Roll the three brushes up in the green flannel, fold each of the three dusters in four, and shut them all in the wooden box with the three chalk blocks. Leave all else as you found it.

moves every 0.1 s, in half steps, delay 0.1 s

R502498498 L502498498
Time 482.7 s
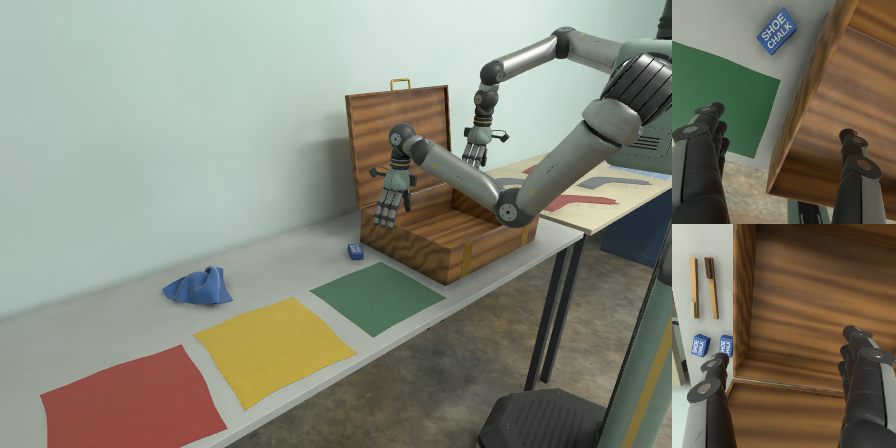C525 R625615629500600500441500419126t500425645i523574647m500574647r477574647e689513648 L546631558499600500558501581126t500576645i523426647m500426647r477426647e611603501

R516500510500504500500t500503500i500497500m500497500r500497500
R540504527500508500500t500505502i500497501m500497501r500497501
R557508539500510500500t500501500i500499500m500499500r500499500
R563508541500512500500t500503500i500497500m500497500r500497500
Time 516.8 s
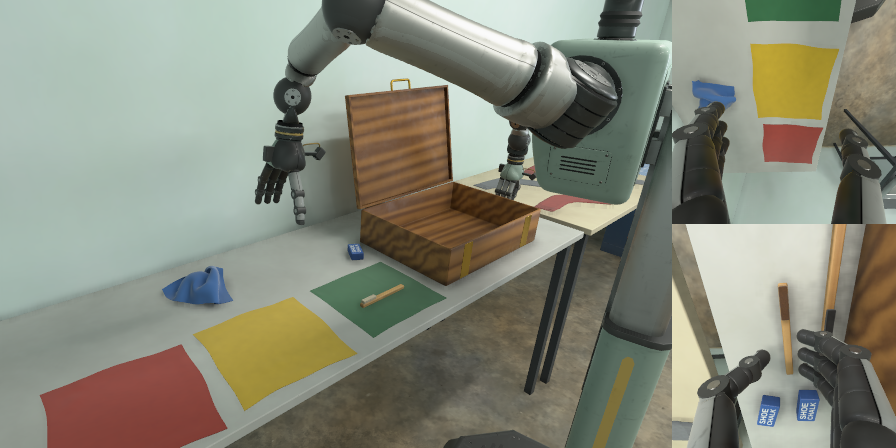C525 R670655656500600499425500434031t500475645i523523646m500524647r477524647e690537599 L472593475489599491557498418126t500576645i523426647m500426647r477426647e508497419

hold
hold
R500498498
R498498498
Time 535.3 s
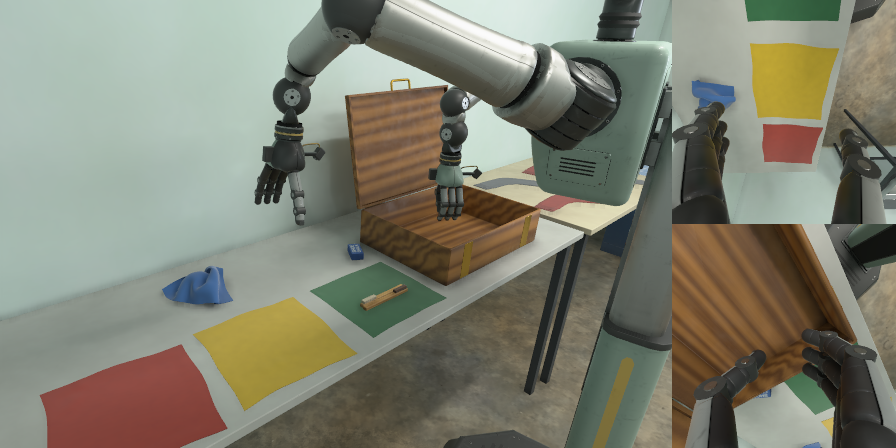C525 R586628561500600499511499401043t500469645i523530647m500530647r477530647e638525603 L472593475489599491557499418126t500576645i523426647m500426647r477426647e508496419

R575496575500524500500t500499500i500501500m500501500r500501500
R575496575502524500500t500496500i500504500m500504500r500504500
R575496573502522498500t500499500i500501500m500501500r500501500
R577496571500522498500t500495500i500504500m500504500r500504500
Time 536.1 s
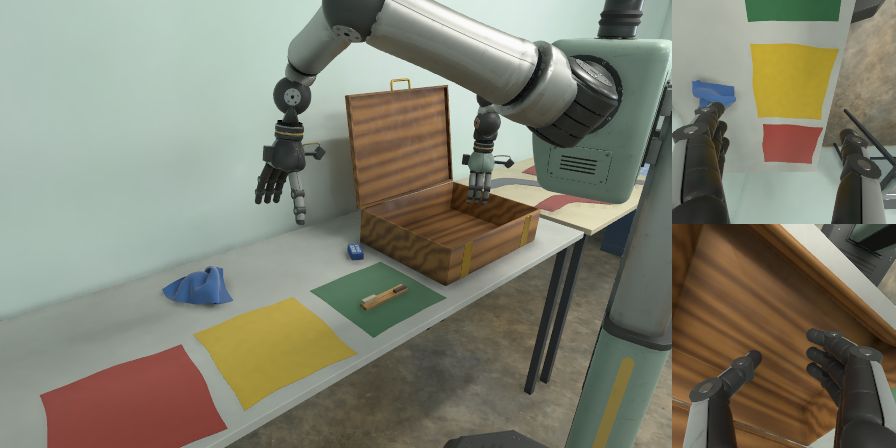C525 R620628593500600499476499403053t500464645i523535647m500535647r477535647e687528600 L472593475489599491557498418126t500576645i523426647m500426647r477426647e508496419

R581500567502524500500t500499500i500501500m500501500r500501500
R581500567500524500500t500495500i500504500m500504500r500504500
R581500565500524500500t500499500i500501500m500501500r500501500
R581500565502526498500t500495500i500505500m500505500r500504500
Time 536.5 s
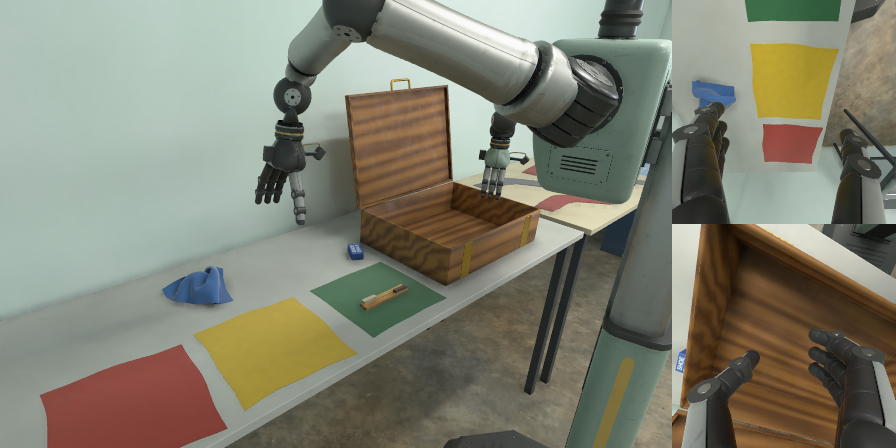C525 R638628608499600499458499409059t500461645i523537646m500537647r477537647e705531592 L472593475489599491557498418126t500576645i523426647m500426647r477426647e508496419

R581500567502526498500t500499500i500501500m500501500r500501500e542512469
R581500567500524500500t500495500i500505500m500504500r500505500e538514471
R581500565500524500500t500498500i500501500m500501500r500502500
R583500565502524498500t500495500i500505500m500505500r500505500
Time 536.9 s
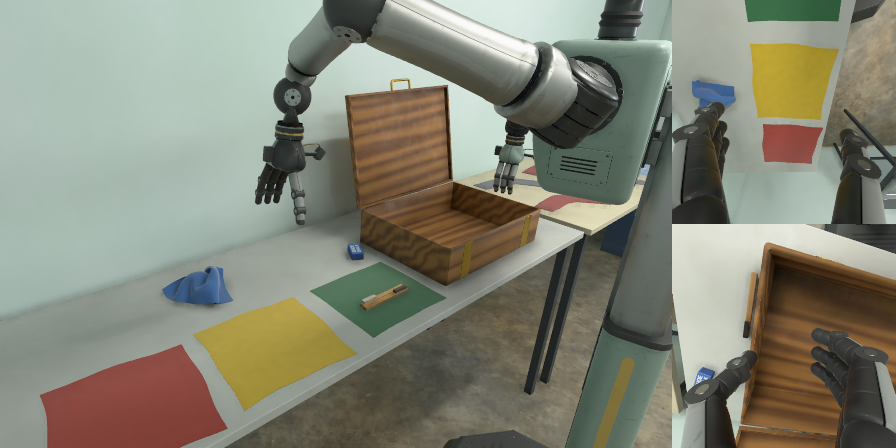C525 R653628621499600499444498417064t500459645i523540647m500540647r477540647e712533587 L472593475489599491557498418126t500576645i523426647m500426647r477426647e508496419

R581500565502524498500t500498500i500501500m500502500r500501500
R575504561502524500500t500496500i500504500m500505500r500504500
R567510555502524500500t500498500i500501500m500502500r500501500
R553520541502518498500t500495500i500505500m500505500r500505500
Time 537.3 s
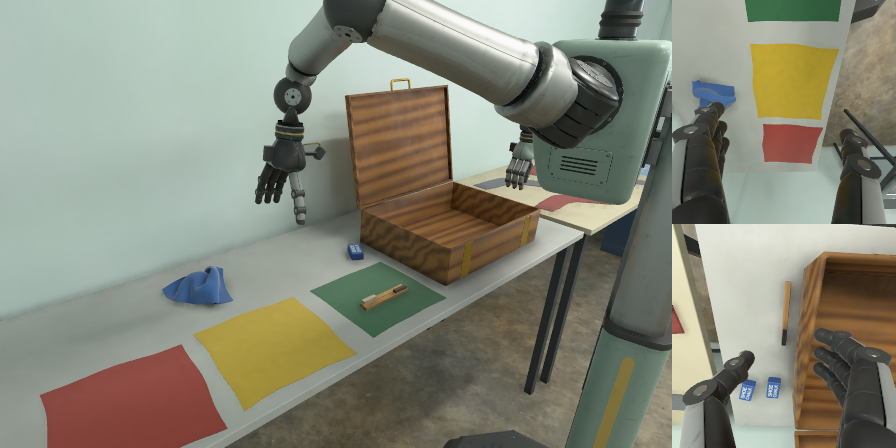C525 R670630635499600499430499429070t500455645i523543647m500543647r477543647e716534584 L472593475489599491557498418126t500576645i523426647m500426647r477426647e508496419

R538530529500514498500t500493500i500507500m500507500r500507500
R522544516t500490500i500510500m500510500r500510500
R510554506502504500500t500488500i500511500m500511500r500511500
R502558498t500487500i500512500m500511500r500512500
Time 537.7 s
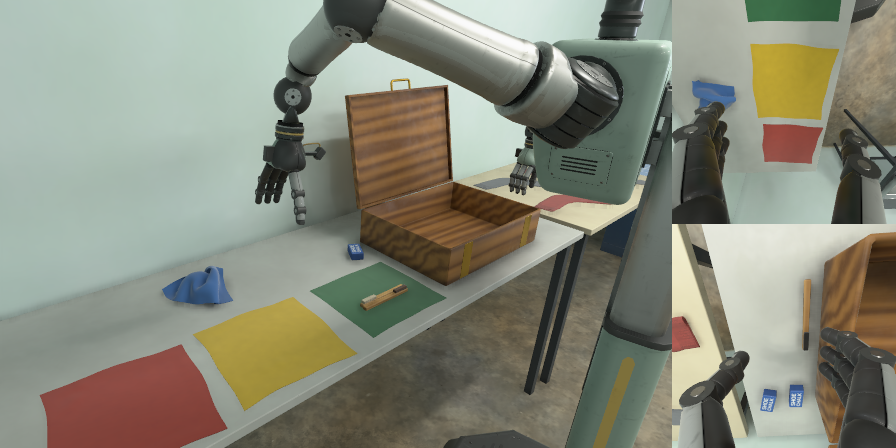C525 R677640641500600499424499436089t500446645i523553647m500553647r477553647e713533586 L472593475489599491557498418126t500576645i523426647m500426647r477426647e508496419

R500556494t500488500i500511500m500510500r500510500
R498534494i500507500
R498510496
hold
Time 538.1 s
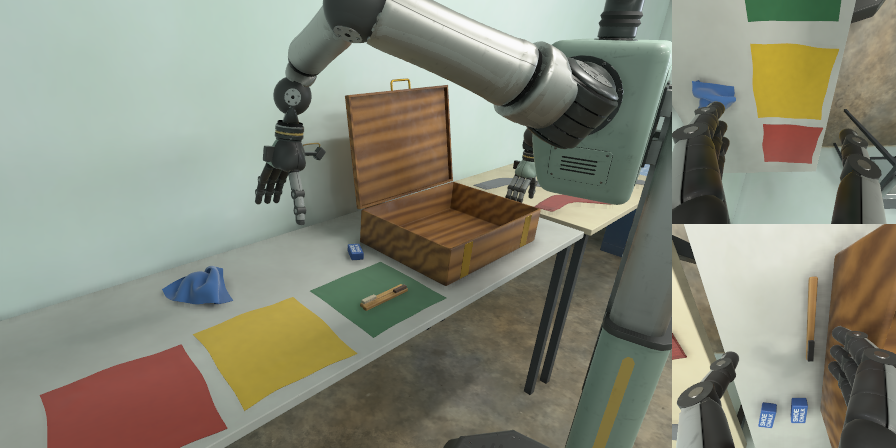C525 R677648641500600499423500436109t500436646i523562647m500562647r477562647e710533589 L472593475489599491557498418126t500576645i523426647m500426647r477426647e508496419

Rt500499500
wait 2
R500498496
R498498496
hold
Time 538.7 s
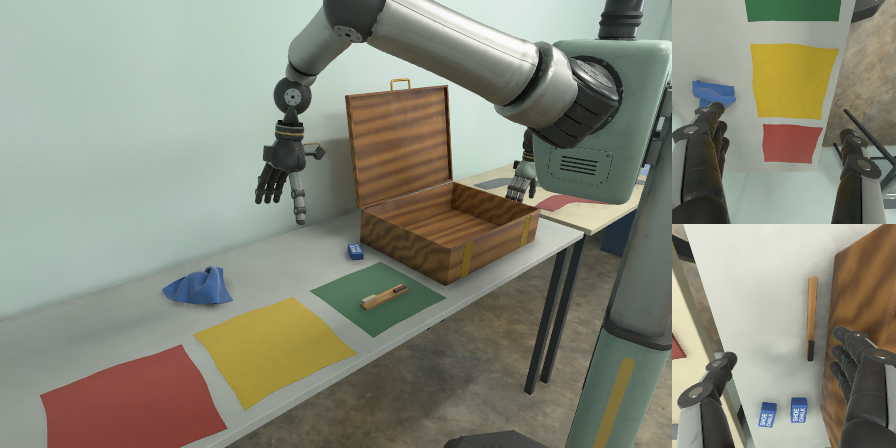C525 R677648640500600500423500436111t500435645i523563647m500563647r477562647e710533588 L472593475489599491557498418126t500576645i523426647m500426647r477426647e508496419

hold
hold
R500510496
R500524494500502500500
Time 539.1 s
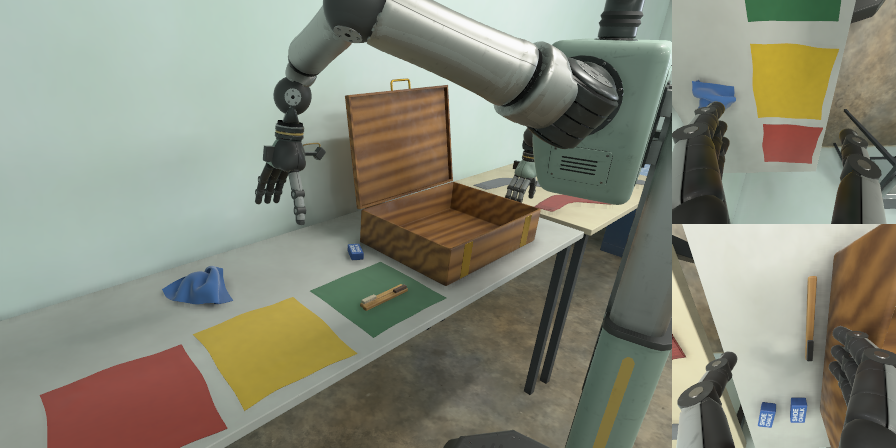C525 R677648640500600500423500436111t500435645i523563647m500563647r477562647e710533589 L472593475489599491557498418126t500576645i523426647m500426647r477426647e508496419

R500530494
R500530496
R500530496
R500530494
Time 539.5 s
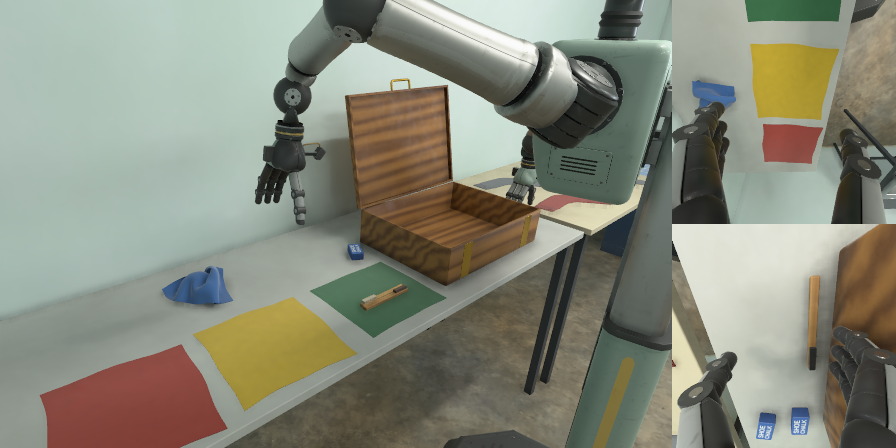C525 R677656640500600499423500436111t500435645i523563647m500563647r477562647e706534591 L472593475489599491557498418126t500576645i523426647m500426647r477426647e508496419

R500528494
R500528494
R498528494
R500528494500502500500
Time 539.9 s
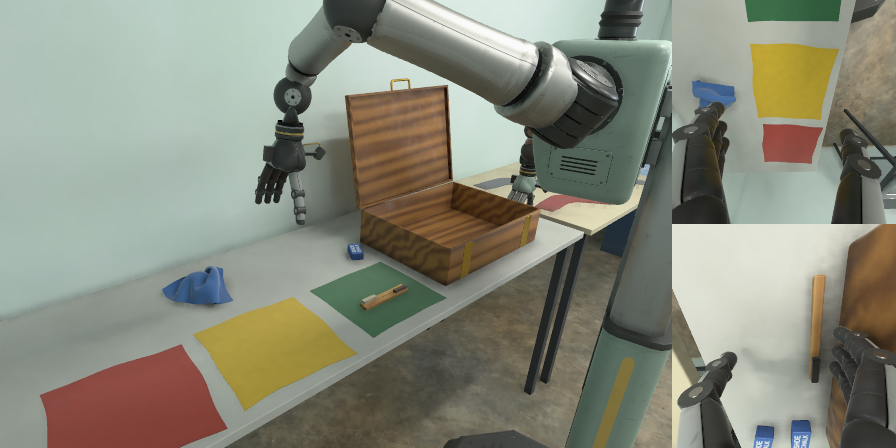C525 R677662639500600499423500437111t500435645i523563647m500563647r477562647e703535593 L472593475489599491557498418126t500576645i523426647m500426647r477426647e508496419

R500516496
hold
hold
hold
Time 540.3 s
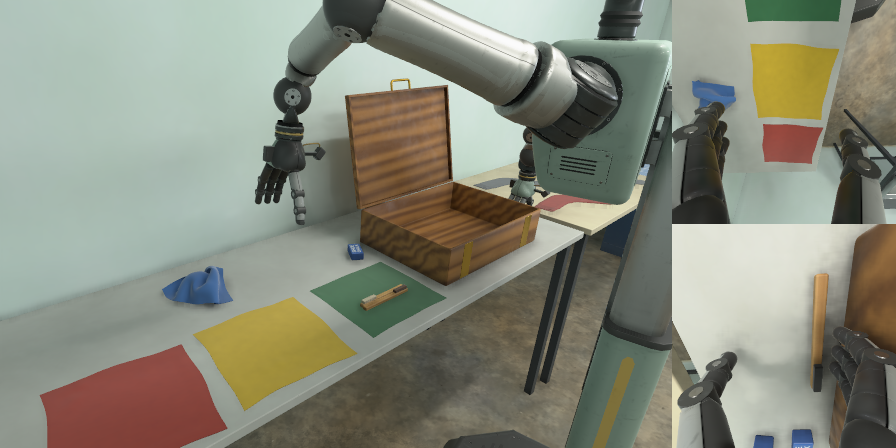C525 R676665639500600499422500437111t500435645i523563647m500563647r477562647e700536595 L472593475489599491557498418126t500576645i523426647m500426647r477426647e508496419

R500498498
R500502498
R502504498
R502504498e498508498
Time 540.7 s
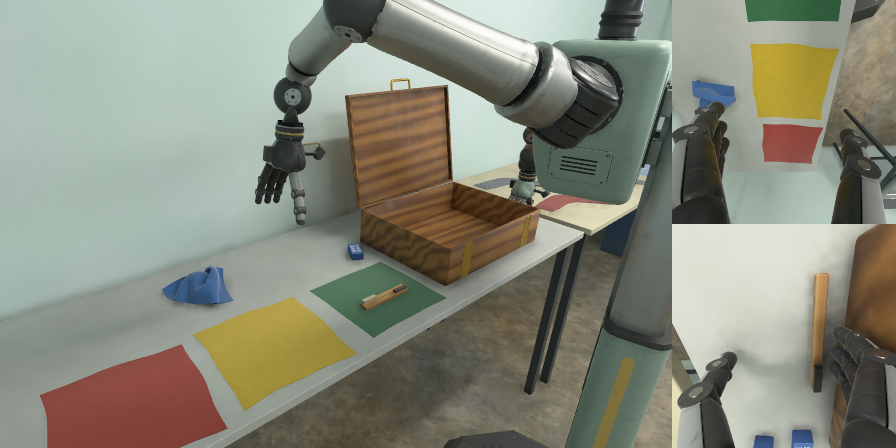C525 R676666639500600499422500437111t500435645i523563647m500563647r477562647e699536595 L472593475489599491557498418126t500576645i523426647m500426647r477426647e508496419

R502504498
R502504496502500500500
R498504498
R500504498
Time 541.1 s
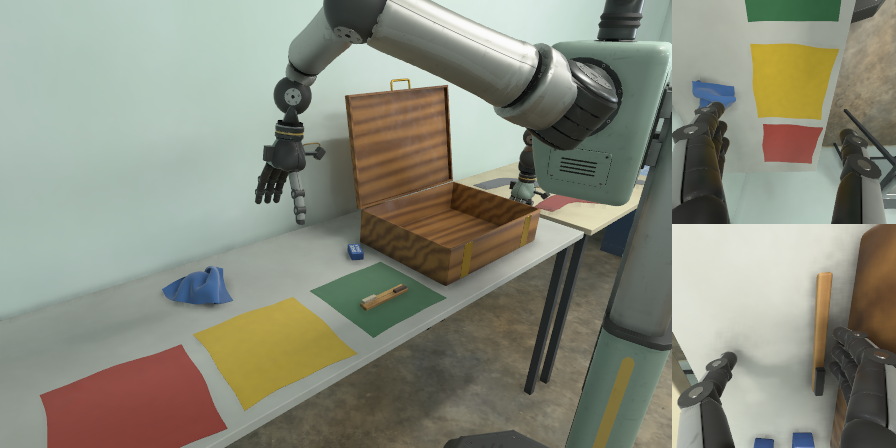C525 R677667639500600500422500437111t500435645i523563647m500563647r477562647e699537595 L472593475489599491557498418126t500576645i523426647m500426647r477426647e508496419

R500504498
R502504498
R502504498
R500504498
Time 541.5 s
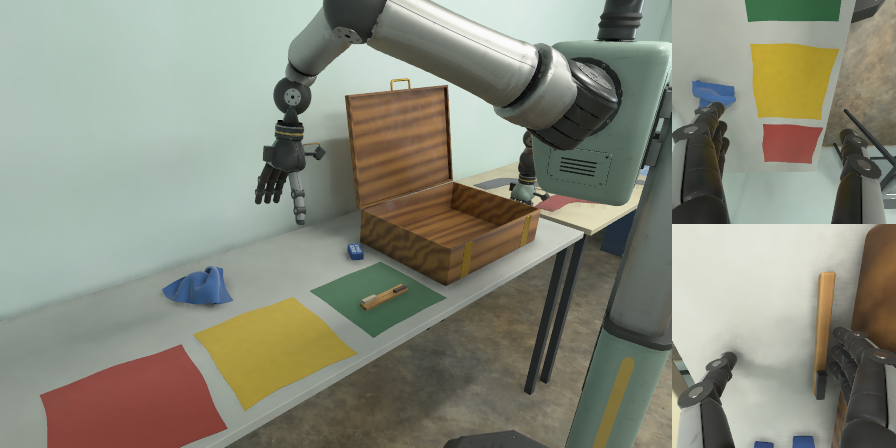C525 R677668639500600500422500437111t500435645i523563647m500563647r477562647e699538595 L472593475489599491557498418126t500576645i523426647m500426647r477426647e508496419

R500504498
R500504498
R500504498
R500498498
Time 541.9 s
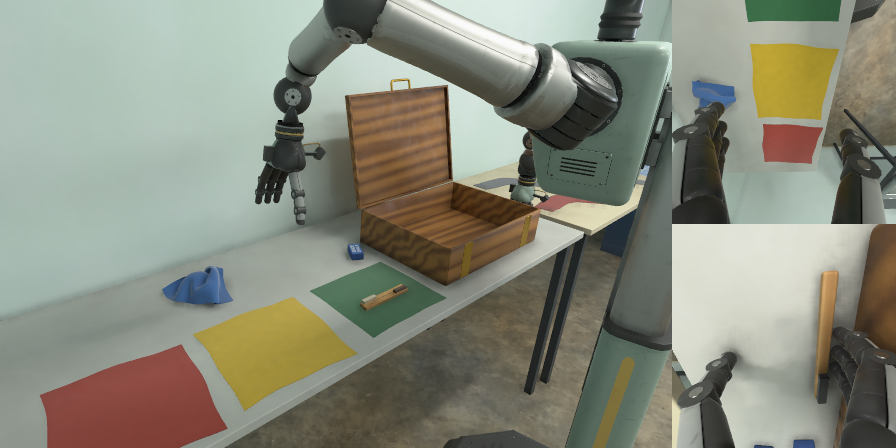C525 R677670639500600500422500437111t500435645i523563647m500563647r477562647e698538596 L472593475489599491557498418126t500576645i523426647m500426647r477426647e508496419

Rt500501499r500501499
hold
hold
hold
hold
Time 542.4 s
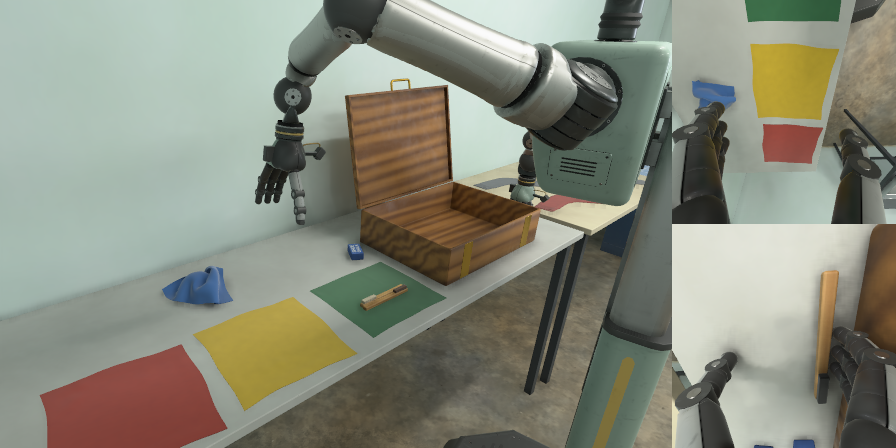C525 R677670639500600500422500437110t500436645i523563647m500563647r477563646e698538596 L472593475489599491557498418126t500576645i523426647m500426647r477426647e508496419

Rr500499500
Rt500503501i500497500m500497500r500497501
Rt500504501i500499500m500499500
Rt500509502i500496501m500497501r500495501
Rt500513502i500495501m500495501r500494501
R500498496
R500500496500500502500i500496501r500496501
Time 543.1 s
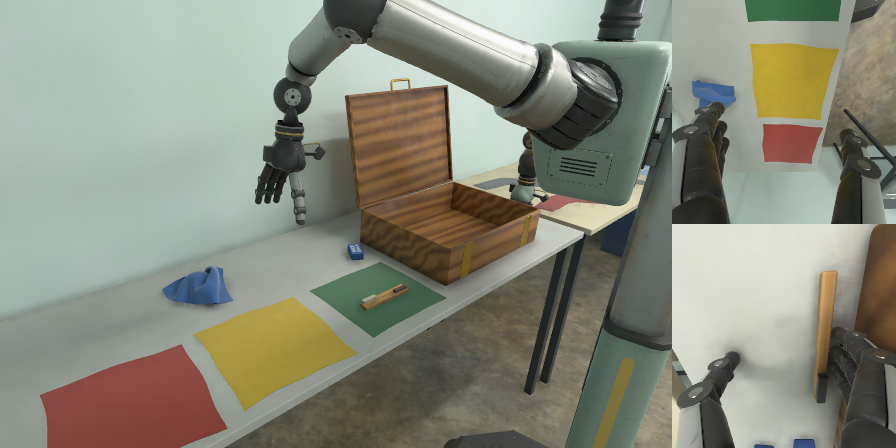C525 R677670639500600500422501437103t500440646i523560647m500561647r477559647e698538596 L472593475489599491557498418126t500576645i523426647m500426647r477426647e508496419

Rt500508500i500496500m500497500r500497500
Rm500497500r500497500
Rt500507500i500496500m500497500r500497500
Rt500507500i500496500m500496500r500496500
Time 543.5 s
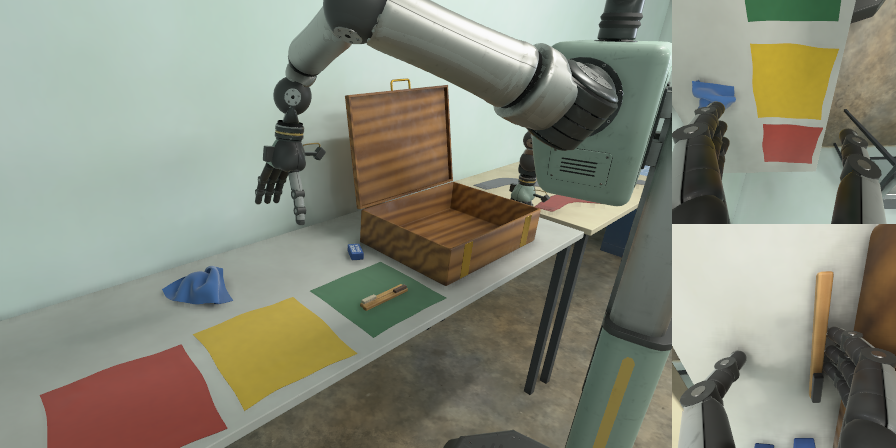C525 R677669639500600501422501437092t500446646i523556647m500556648r477554648e698538595 L472593475489599491557498418126t500576645i523426647m500426647r477426647e508496419

Rt500507500i500495500m500496500
Rt500507500i500495500m500496500r500496500
Rt500508500i500495500m500496500r500496500
Ri500496500m500496500r500496500
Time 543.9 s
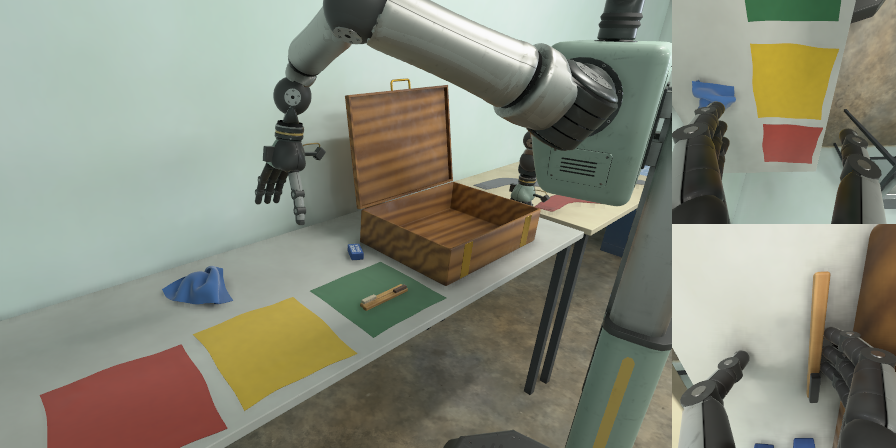C525 R677669639500600501422500437084t500450646i523552647m500552647r477551648e698538595 L472593475489599491557498418126t500576645i523426647m500426647r477426647e508496419

Rt500507500i500496500m500496500r500496500
Rt500507500i500495500m500495500r500496500
Rt500507499i500495500r500495499
Rt500507499i500495500m500495500r500495499
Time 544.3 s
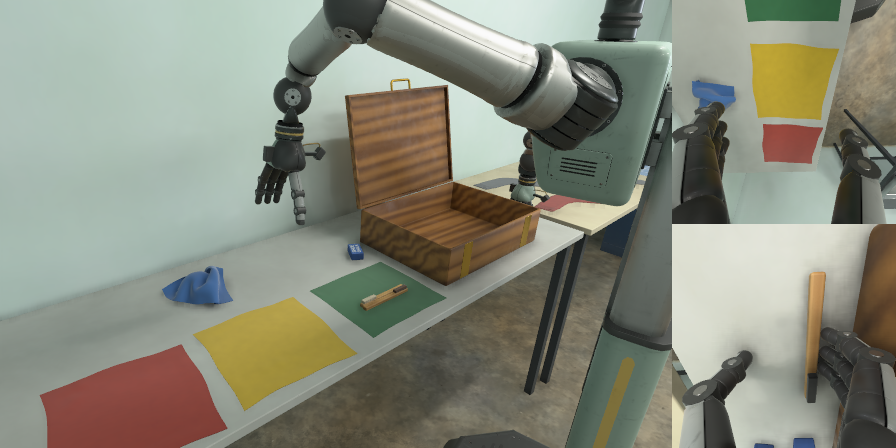C525 R677669639500600501422500437078t500454646i523549647m500549647r477547648e698538595 L472593475489599491557498418126t500576645i523426647m500426647r477426647e508496419

Rt500507499i500495500m500495500r500495500
Rt500509499i500492500m500492500r500494500
Rt500509499i500492499m500491499r500493499
R502500498t500508499i500491499m500491499r500493499
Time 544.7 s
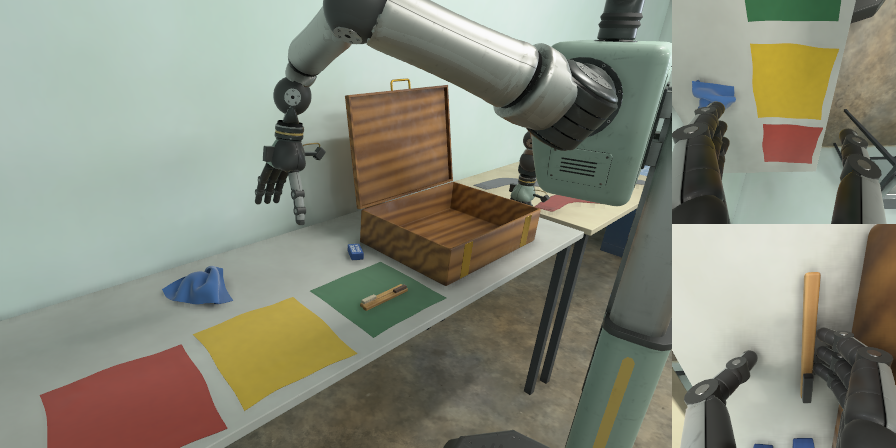C525 R676669639499600500422500437064t500462645i523543647m500544647r477541647e698538595 L472593475489599491557498418126t500576645i523426647m500426647r477426647e508496419

Rt500508499i500491499m500491499r500493499
Rr500494500
Rt500503500i500495500m500495500r500497500
Rr500496500
